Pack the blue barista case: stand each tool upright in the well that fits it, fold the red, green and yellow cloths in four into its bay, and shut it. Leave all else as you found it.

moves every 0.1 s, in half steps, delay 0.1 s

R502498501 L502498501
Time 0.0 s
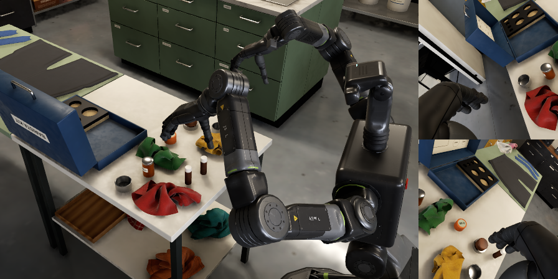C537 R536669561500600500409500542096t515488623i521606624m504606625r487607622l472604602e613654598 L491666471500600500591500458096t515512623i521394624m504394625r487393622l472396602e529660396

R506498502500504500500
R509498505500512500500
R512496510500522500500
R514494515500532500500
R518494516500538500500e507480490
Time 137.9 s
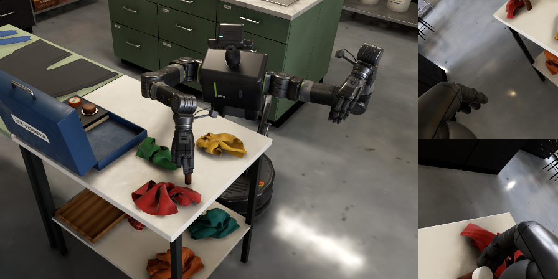C537 R487740526500600499504499400019t515527625i524561626m507561626r490540567l479539560e448711618 L624707572500600500566500575096t515512623i521394624m504394625r487393622l472396602e657725622

Rt501508498m500498499l501500497
Rt501508498i499494498m500496498r500500497
Rr500500497l501501497
Ri499493499m500496499r500500497
Rt501508498r500500497l500500498
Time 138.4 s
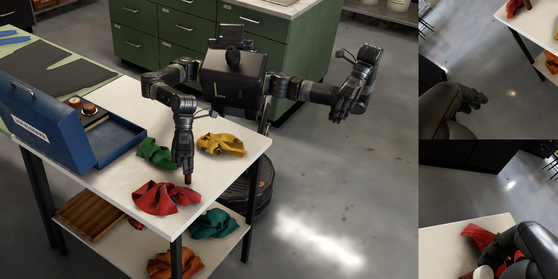C537 R487740526500600499504499400017t515529624i524562625m506561625r490540562l479539556e448711618 L624707572500600500566500575096t515512623i521394624m504394625r487393622l472396602e657725622

Rt501509498r500500497l500500498
hold
R499488502i499494498r500501498l500501498
R499476504t501510498r500501498
R499460504l500501499
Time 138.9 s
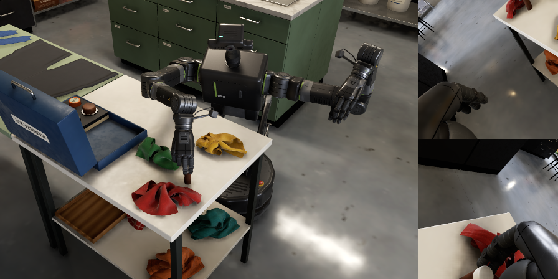C537 R487740526500600500504500400017t515529624i524561626m506561625r490540558l479540553e448711618 L624707572500600500566500575096t515512623i521394624m504394625r487393622l472396602e657725622

R499452504r499501498l500501499
R492444506
R482442511
R467438520t501508498r500501500
R455440526500504500500
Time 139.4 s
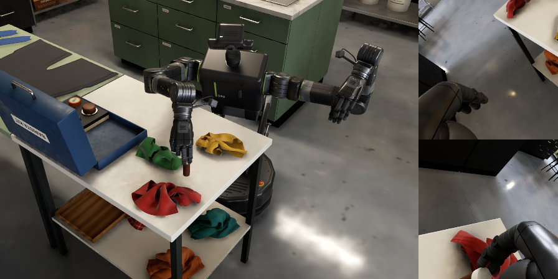C537 R486728527500600499504499400016t515529624i524560626m506561625r490542556l478541551e451706618 L624707572500600500566500575096t515512623i521394624m504394625r487393622l472396602e657725622

R435456537500508500500l500500501e457478527
R420476547500512500500r500500501e436486535
R405490554500516500500e421498544
R405494556501518498500e424506547
R403500555501518498500e428510548
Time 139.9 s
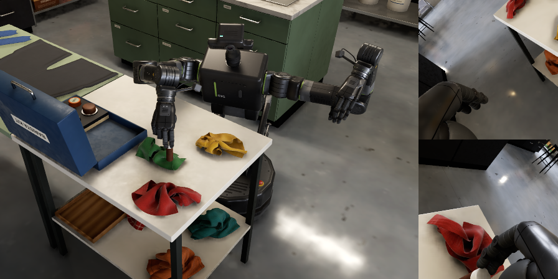C537 R469719536499600499496499400016t515529624i524560626m506561625r490542557l478541552e438701627 L623707572500600500566500575096t515512623i521394624m504394625r487393622l472396602e657725622

R402496557500518500500e433508551
R402496557502518501500e441508552
R402496557502518501500e446510551
R402498557500518500500e450510552
R405500556500518500500e453510553
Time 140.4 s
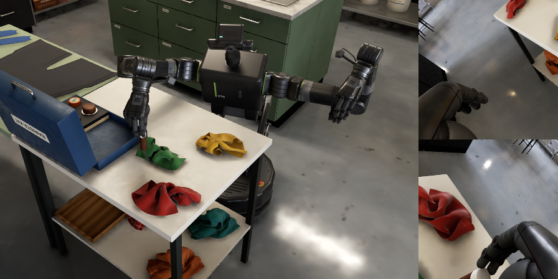C537 R444719550500600500480500402016t515529624i524560626m506561625r490542557l478541552e420704640 L624707572500600500566500575096t515512623i521394624m504394625r487393622l472396602e657725622

R403500555500518500500
R403496555500518500500
R402498557502518501500
R402498557502518501500
R403498555500518500500e473512550
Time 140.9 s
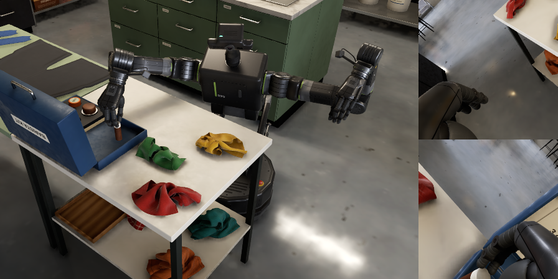C537 R419719563500600499464499407016t515529624i524560626m506561625r490542557l478541552e409707654 L624707572500600500566500575096t515512623i521394624m504394625r487393622l472396602e657725622

R403498555500518500500e477508552
R402496557500518500500
R403498555500518500500
R403500547500516500500
R405506539500512500500
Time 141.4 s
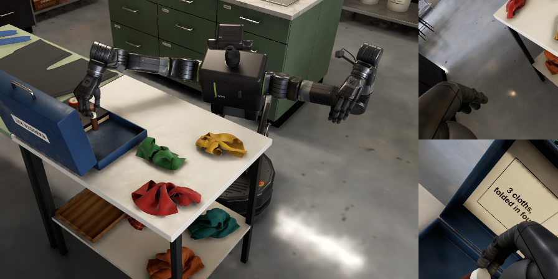C537 R394719577500600499450499414016t515529624i524560626m506561625r490542557l478541552e403710667 L623707572500600500566500575096t515512623i521394624m504394625r487393622l472396602e657725622

R406510531499510502500
R408512523499508502500e498502508
R421518513500506500500
R436524504t500509498m500495498r500501499
R455530497t500510498i499494498l501500499
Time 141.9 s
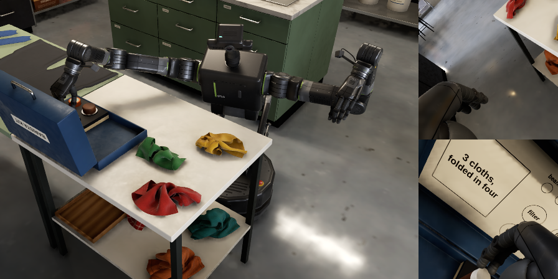C537 R370722584500600499442500418016t515529624i524560626m506561625r490542557l478541552e401712671 L623707572501600500566500575096t515512623i521394624m504394625r487393622l472396602e657725622

R470528497
R482522499499500502500t501507498i499495498m500496498
R492516500
R498508501t501508498i499496499l500500501
Rt501509498m500497499
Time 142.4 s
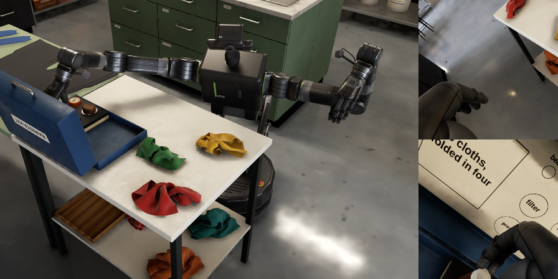C537 R362728583500600499442499418016t514528625i524559625m506560625r490543557l479541551e401715670 L623707572501600500566500575096t515512623i521394624m504394625r487393622l472396602e657725622

Rt501511497
Rt501512497i499495499
R499504502m500496498l500500499
Rr500500499
R501506504i499495498
R500510506m500496499
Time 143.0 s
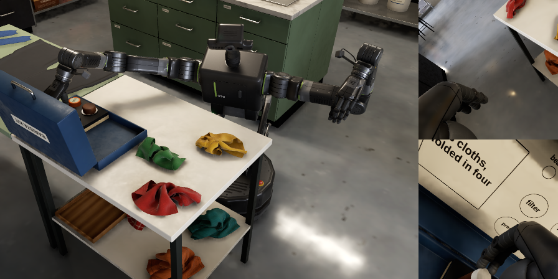C537 R363729583499600499442499418016t514529624i523559626m506560624r490543556l478541551e401715670 L624707572500600500566500575096t515512623i521394624m504394625r487393622l472396602e657725622

R500512506
R499516504
R499520502
R498524501
R498520501
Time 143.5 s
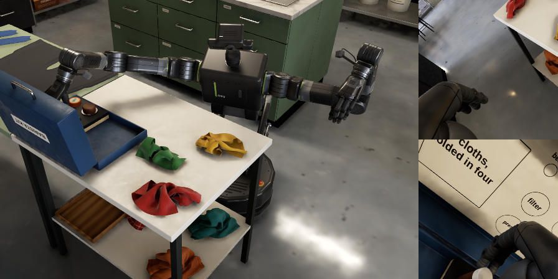C537 R363730583499600499442499418016t514529624i523559625m506561625r490543556l478541551e400716671 L624707572500600500566500575096t515512623i521394624m504394625r487393622l472396602e657725622

R499514504
hold
hold
hold
R499502502
R499496502
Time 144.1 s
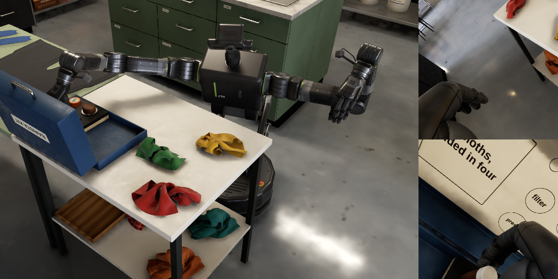C537 R363732583499600499442499418017t514529624i523560625m506561625r490543556l478541551e400717672 L623707572500600500566500575096t515512623i521394624m504394625r487393622l472396602e657725622

R499492502
R501490502
R501490502502500499500t501508499i499496499m500496499
R503492503505500497500r500500501l501500501
R502494501507500496500t502509498
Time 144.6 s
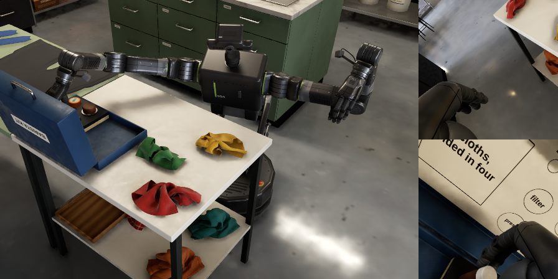C537 R363731584500600501442501418017t514528625i523560626m506561626r490543556l478541551e400716671 L623707572501600500566500575096t515512623i521394624m504394625r487393622l472396602e657725622

R502496501508500494500
hold
hold
hold
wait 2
Rt500508498m500496498
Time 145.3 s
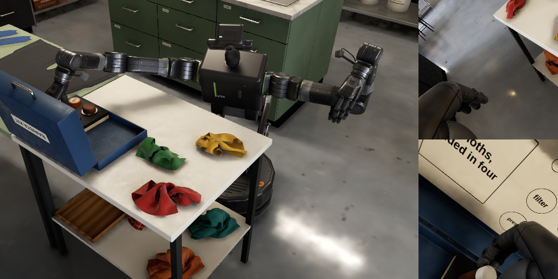C537 R363731584503600505442506419017t515529625i523561626m506561626r490543557l479541552e401714667 L623707572501600500566500575096t515512623i521394624m504394625r487393622l472396602e657725622

R502500501
hold
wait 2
R499500502
R499504502
R499508502
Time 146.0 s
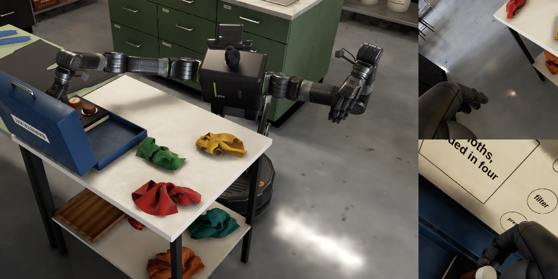C537 R363731583503600505442506419017t515529625i523560626m506561625r490543557l479541552e401714667 L623707572501600500566500575096t515512623i521394624m504394625r487393622l472396602e657725622

R501508502
R501508502
R499508502
R499510502
R501510502
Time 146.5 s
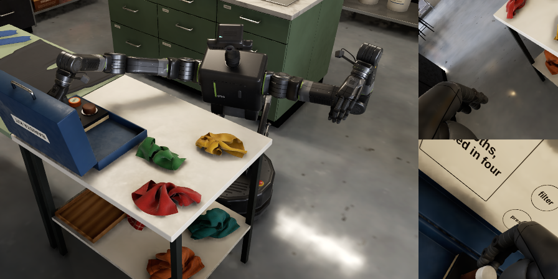C537 R363734583503600505442506419017t515529625i523560626m506561625r490543557l479541552e401716668 L623707572501600500566500575096t515512623i521394624m504394625r487393622l472396602e657725622

hold
hold
hold
hold
Rt499506499i500496499m500497499
Rt500502500i500499500m500499500
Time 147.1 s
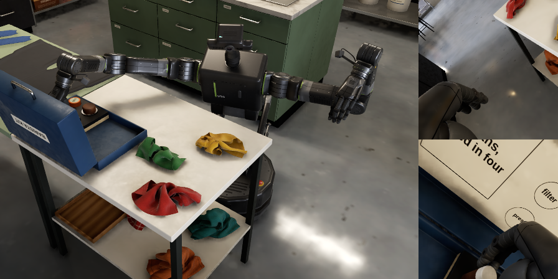C537 R363735583503600505442506419017t515529625i523560626m506561625r490543557l479541552e400717669 L623707572501600500566500575096t515512623i521394624m504394625r487393622l472396602e657725622

Rt500499500i500501500m500501500
Rt501499500i499502500m500501500
Rt500498500i499502500m500502500
Rt500498500i500503500m500503500
Rt500495500i500507500m500506500r500499501l500499501
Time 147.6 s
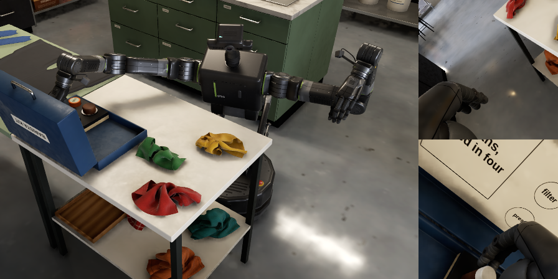C537 R363735583503600505442506419022t515526625i523563626m506564626r490543557l479541552e400717669 L623707572501600500566500575096t515512623i521394624m504394625r487393622l472396602e657725622

Rt500491499i500512499m500510499r500498503l500499504
Rt500494499r500499503l500499503
Ri500505500m500505500r500497504
Rr500499505l501498503
Rt500501500
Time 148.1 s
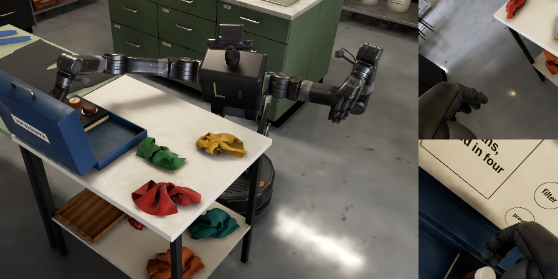C537 R363735583503600505442506419040t515519624i523575625m506574625r490540562l478540555e400717669 L623707572501600500566500575096t515512623i521394624m504394625r487393622l472396602e657725622

Rr500501503
Rl500500502
Rr500500501
hold
Rl500501501
hold
R499494502
R499484502
R501472502
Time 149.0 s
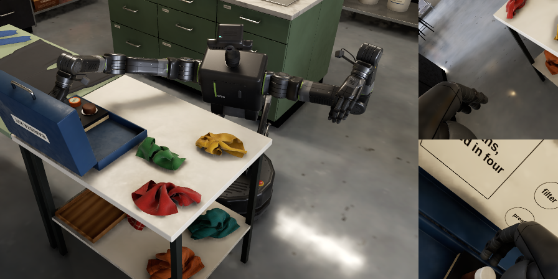C537 R363735583503600505442506419040t515520624i523574626m506574625r490540566l479539560e401717668 L623707572501600500566500575096t515512623i521394624m504394625r487393622l472396602e657725622

R502462501
R506454508498500501500e509476496
R515446521495500503500
R526444541492500506500
R530448555492500506500
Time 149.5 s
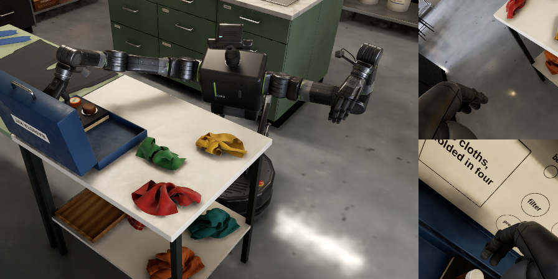C537 R364725585502600503442504418040t515520624i523574626m506574625r490540566l479539560e402712668 L623707572501600500566500575096t515512623i521394624m504394625r487393622l472396602e657725622

R532456568492500506500
R532462582493500504500
R534468591495500503500
R533470593495500503500
R535470594495500503500
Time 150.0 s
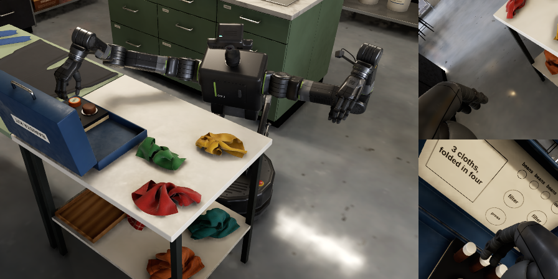C537 R372715602497600496442495419040t515520624i523574626m506574625r490540566l479539560e398716685 L623707572501600500566500575096t515512623i521394624m504394625r487393622l472396602e657725622

R535470594495500503500
R530474584495500503500
R523478565
R515486542498500501500
R509492519
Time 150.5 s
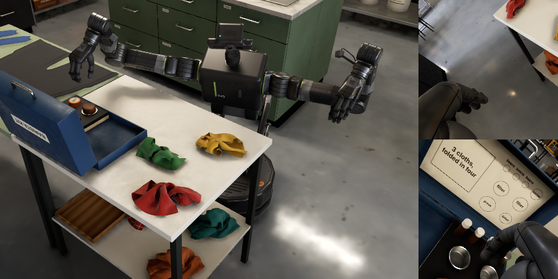C537 R380708624494599491442489419040t515520624i523574626m506574625r490540566l479539560e397721700 L623707572501600500566500575096t515512623i521394624m504394625r487393622l472396602e657725622

hold
R499498502
hold
hold
Lr500502500
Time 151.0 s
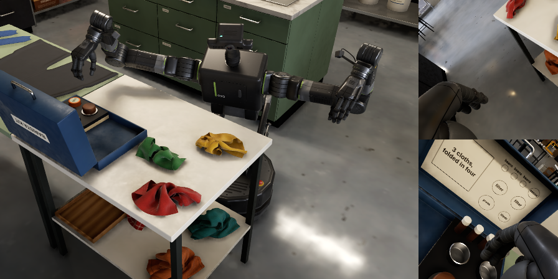C537 R380708626493599491442488419040t515520624i523574626m506574625r490540566l479539560e397722701 L623707572501600500566500575096t515512623i521394624m504394625r487393622l472396602e657725622

Li501500500m501500500r500520501l501508504
Li502500500r501551487l503537506
Li502500500m502500500r502561457l507561486
Lr502540448l506552460
Lr502513464l504525456
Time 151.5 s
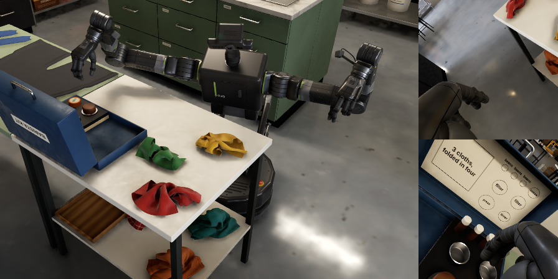C537 R380708626493599491442489419040t515520624i523574626m506574625r490540566l479539560e397722701 L623707572501600500566500575096t515512623i523395624m506394625r489456592l477450599e657725622

Lr501501488l500503472
Lr500500498l500500492
L498498501t500498501i500506501m500503500r500500496l500499496
L481500493500502500500t500492501i500511501m500508500
L460502480499504502500t500489501i501514500m500512500
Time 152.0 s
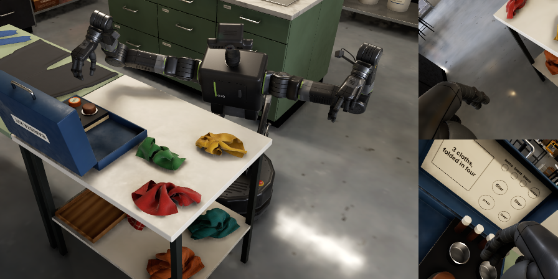C537 R380708626493599491442489419040t515520624i523574626m506574625r490540566l479539560e397722701 L623707572500600500566500575096t515511623i523399625m506396625r490460567l478461561e657725622

L435506466498506501500t500488501i501512500m500512500
L417508457497508503500t500488500i500512500m500512500
L406510452497508503500t500488500i500513500m500512500
L406508452497508503500t500488500i500511500m500512500
L406508452497508503500t500489500i500505500m500511500
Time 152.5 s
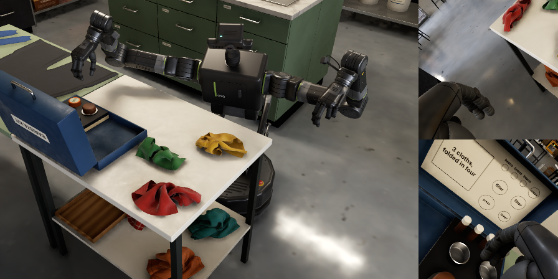C537 R380708626493599491442489419040t515520624i523574626m506574625r490540566l479539560e397722701 L604709561499600499570502571058t515491624i524421625m506416625r490460566l478461560e651725613

L406508452496508505500t500497500i500503500m500505500e458496452
L406510450496508505500t500497500i500501500m500503500
L408508450496508505500t500501500
L406508450497508503500t500493499i500503499m500504499r500500499l501500499
L408508452495508503500t500498500i500501500m500501500r500499500l501500500
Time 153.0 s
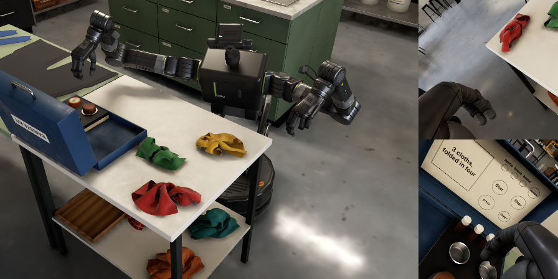C537 R380708626493599491442489419040t515520624i523574626m506574625r490540566l479539560e397722701 L579712548495600497575506566045t515484625i524425625m506424625r490460566l478461560e639723600

L406508452494508505500t500495500i500502500m500502500
L408510452496508505500t500501500i500498500m500499500r500500501
L408510452497508503500
L408510450497508503500
L406508450496510505500e427490471
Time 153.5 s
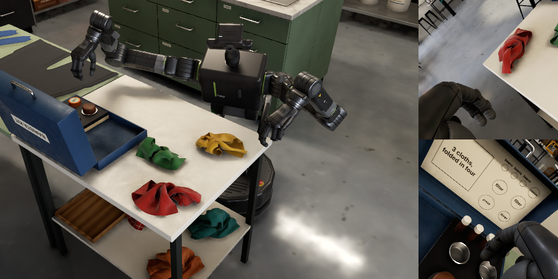C537 R380708626493599491442489419040t515520624i523574626m506574625r490540566l479539560e397722701 L555715535492600495580509560042t515482624i524425625m506425625r490460566l479461560e622723588

L406508450496510505500
L408508452494508505500
L411510455495508503500
L419520462497506503500
L428530469498506501500
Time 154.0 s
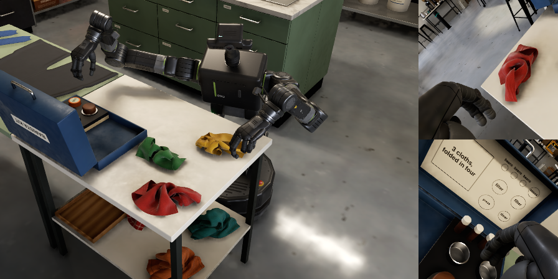C537 R380708626493599491442489419040t515520624i523574626m506574625r490540566l479539560e397722701 L530718522489599493584513553043t515482624i524424625m506425625r490460566l479461560e602720581

L435538473498506501500
L435538473498506501500
L435538473500506500500
L433540474500506500500
L433538474499506502500
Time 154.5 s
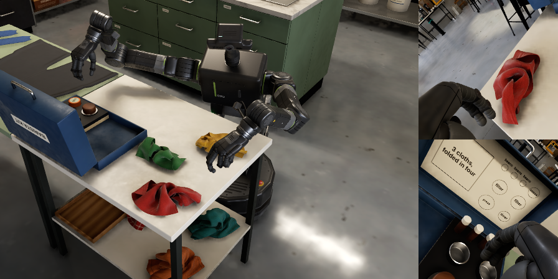C537 R380708626493599491442489419040t515520624i523574626m506574625r490540566l479539560e397722701 L512728514488599494587513548043t515482624i524424625m506425625r490460566l479461560e585721580

L436536475498506501500
L446528478498506499500
L462520487
L483508495
L498502499499500502500
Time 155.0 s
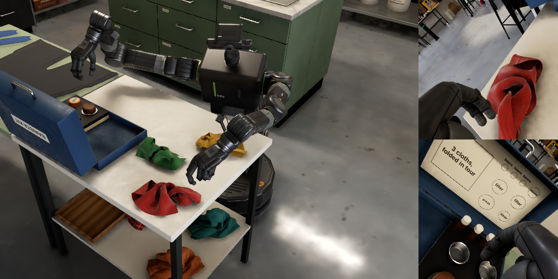C537 R380708626493599491442489419040t515520624i523574626m506574625r490540566l479539560e397722701 L498736508488599494589513544043t515482624i524424625m506425625r490460566l479461560e564716583

hold
hold
hold
hold
Re497512480 L503514503495500509500t500497500i500502500m500502500e546560470
L505530506491500516500t500496500i500504500m500504500e578596460
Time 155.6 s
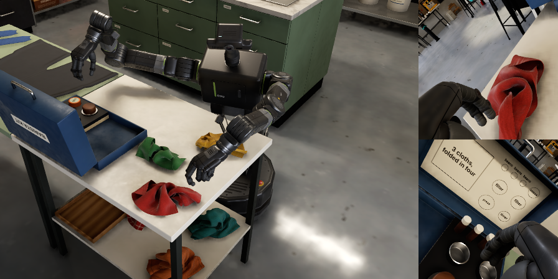C537 R380708626493599491442489419040t515520624i523574626m506574625r490540566l479539560e397722701 L498736508488599494589514544043t515482624i524424625m506425625r490460566l479461560e562715584

L510550503492500521500
L507528506489500524500t500493499r500500499
R504496507500500500500 L505534510490500520500t499500500i500499500
L502536507494500513500t500497500i500501500m500502500
L499530502t501490498i499506499m500506498r500500498l500500498
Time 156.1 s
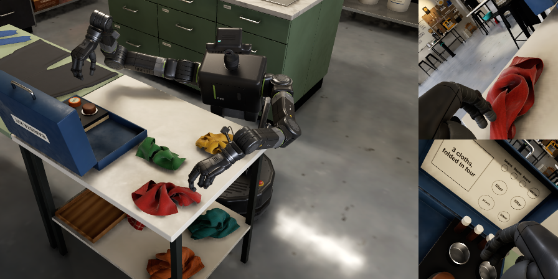C537 R380707626493599491442489419040t515520624i523574626m506574625r490540566l479539560e397723699 L498745509472595486585532542033t515476624i524428625m506429625r490460566l479461560e580737578

R500498500 L502526501t500501500i500499500m500499500r499500500l499500500
L502522501i500499501r500500501l500500501
L501520502l500500501
L501514502
hold
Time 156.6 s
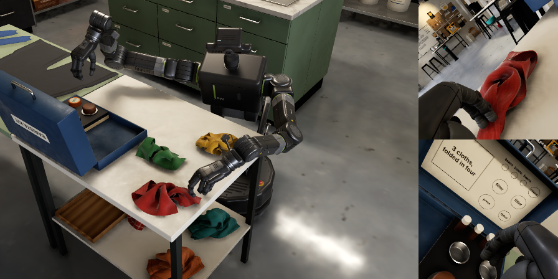C537 R380708626494599491442489419040t515520624i523574626m506574625r490540566l479539560e397723699 L497752509470594485584534542033t515477624i524428625m506429625r490460566l479461560e582743578

L502502501
Lt500502501
hold
Lt500498501i500505500m500504501
Lt500496501i500506500
Lt500496500i500506500m500505500
Lt500495500i500506500m500506500
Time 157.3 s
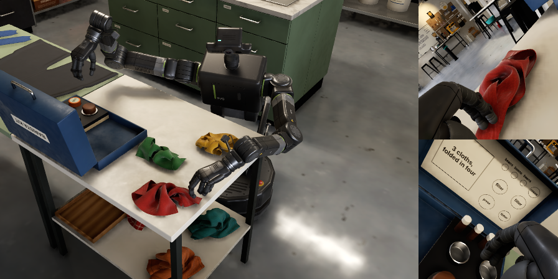C537 R380708626494599491442489419040t515520624i523574626m506574625r490540566l479539560e397723699 L497753509470594485584534542027t515474625i524433626m506431626r490460566l479461560e582743578

R504496501 Lt500495500i500506500m500506500
Li500506500m500505500
Lt500496500i500506500m500506500
Lt500496500i500506500m500506500
Lt499495500i500507500m500506500
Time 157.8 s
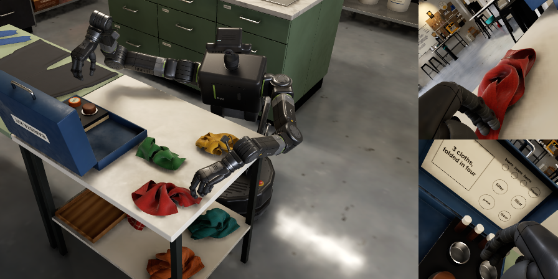C537 R380708626494599491442489419040t515520624i523574626m506574625r490540566l479539560e397723699 L497753508470594485584534542011t516467625i524442626m506440626r490460566l479461560e582743578

Lt499495500i500507500m500506500
Lt500495500i500507499m500506500
Lt500495500i500506498m500506499
Lt500494500m500506499
Lt500493499
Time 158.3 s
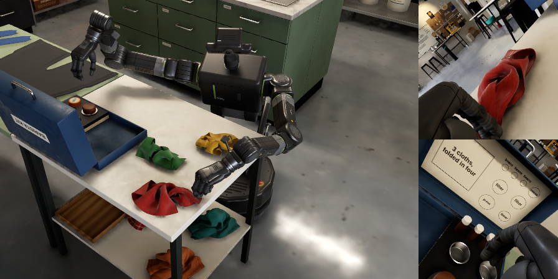C537 R380708626493599491442489419040t515520624i523574626m506574625r490540566l479539560e397723699 L497753508470594485584534542000t515460625i524451625m506449626r490460566l479461560e582743578

Lt500493499
Lt501489496i498504499m500505497r500500499l500500499
Lt503476489i496510496m499511493r500500497l500500498
Lt505463479i493517491m497518488l501500497
Lt506459476i492520490m496520487r500500497
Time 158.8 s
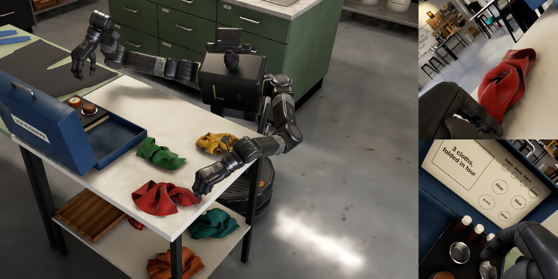C537 R380708626494599491442489419040t515520624i523574626m506574625r490540566l479539560e397723699 L497753508470594485584534542000t515457625i524452625m507451626r490460565l478461559e582743578

Lt505460476i492519490r500500497l501499497
L504498501r500500497
Lr500500497l500500498
Lr500500497l500500498
L504498501l500500498
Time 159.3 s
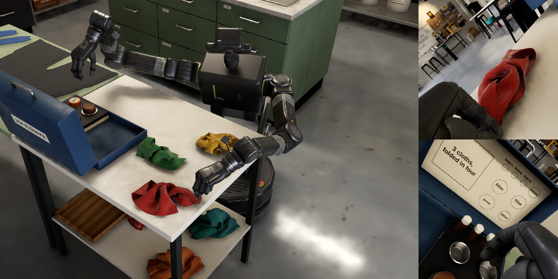C537 R380708626494599491442489419040t515520624i523574626m506574625r490540566l479539560e397723699 L497753508470594485584534542000t515453623i524453625m506453625r491460560l479460555e582743578

Lr499499498l500499498
hold
Lr500499499l500499499
Lr500499499l500499499
Lr500499499
Lr500499499
Lr500499499
Lr500498499
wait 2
L501494502501498496500t504471483i494513493m498513491r499500501l500500501
L500488500505494489500t501494495i498499498m500496498l501501504
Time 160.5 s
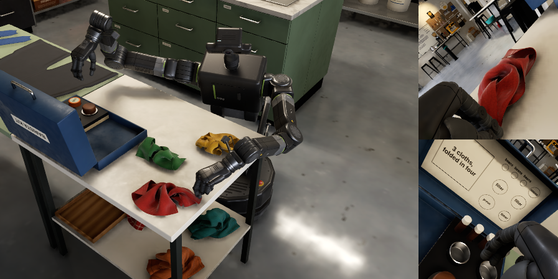C537 R380708626494599491442489419040t515520624i523574626m506574625r490540566l479539560e397723699 L498753508470594485584534542000t515453623i524453625m506453625r490457556l478458551e582743578

L496482499509492484500t500518500i499481501m501479502r500502505l501502507
L496484499509492482500t499523502i499479501m500483501r500503508l500501504
L496490499509492482500t500522503m500484501
L499498498509494482500t500511501i499492500r500501505l500500502
L497502497509494482500t500504500
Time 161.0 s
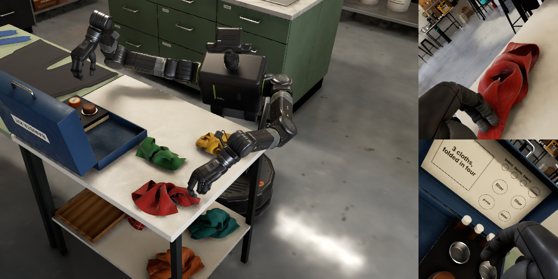C537 R380708626494599491442489419040t515520624i523574626m506574625r490540566l479539560e397723699 L497751508483598490585520549025t515473625i525432626m507433626r490460564l478460557e574735578

L496504499509494482500m500499500
L496504501508494486500
L499508502505496491500l501501501
L503514503
L504516501
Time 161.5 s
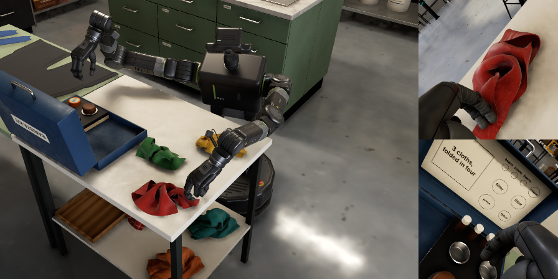C537 R380708626494599491442489419040t515520624i523574626m506574625r490540566l479539560e397723699 L496753507496600498584504553032t515477625i523430625m507429625r490460566l478460559e561726582

L504512501
hold
Li501500500
hold
L505508504
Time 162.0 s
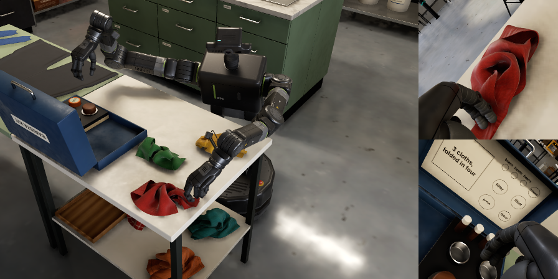C537 R380708626494599491442489419040t515520624i523574626m506574625r490540566l479539560e397723699 L496754507496600497584505554032t515477625i523430625m507430625r490460566l479461560e562727581

hold
hold
Lt500495500i500503500m500504500
Lt500494500i500504500m500505500
Lm500505500
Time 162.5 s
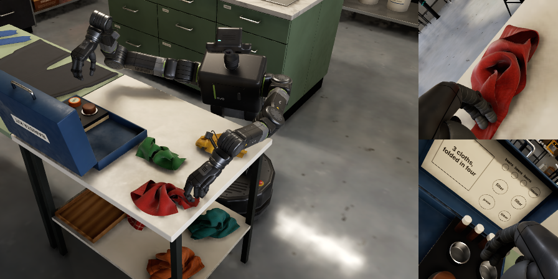C537 R380708626494599491442489419040t515520624i523574626m506574625r490540566l479539560e397723699 L496754507496600497584505554031t515476625i524430625m507430625r490460566l479461560e562727581

Lt500495500i500504500m500505500
Lt500496500m500505501
Lt500496500i500503501m500505501
Lt500495500i500503501m500505500
Lt500495500i500504501m500506500
